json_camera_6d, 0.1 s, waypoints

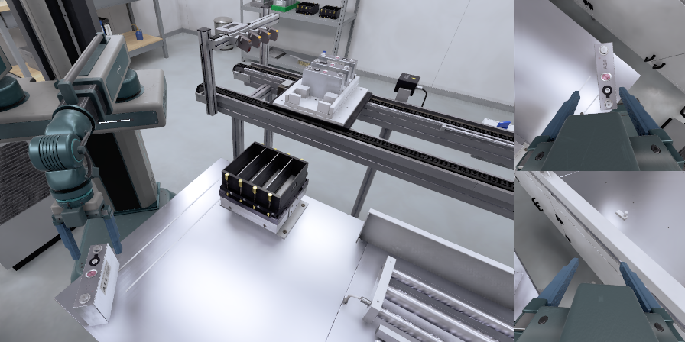R -641 232 466, 14 99 -4, -98 13 -17, 80. L -350 175 632, 3 87 48, -98 11 -14, 76. Camera 690, 2 -75 -67
{"right": {"position": [-0.641, 0.232, 0.466], "rotation": [0.168, -0.059, -0.984, -0.976, 0.132, -0.175], "gripper": 0.080}, "left": {"position": [-0.350, 0.175, 0.632], "rotation": [0.175, 0.473, -0.864, -0.984, 0.107, -0.141], "gripper": 0.076}}

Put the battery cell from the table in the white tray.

{"right": {"position": [-0.641, 0.232, 0.466], "rotation": [0.167, -0.065, -0.984, -0.976, 0.133, -0.175], "gripper": 0.080}, "left": {"position": [-0.355, 0.183, 0.623], "rotation": [0.182, 0.472, -0.863, -0.983, 0.110, -0.147], "gripper": 0.076}}
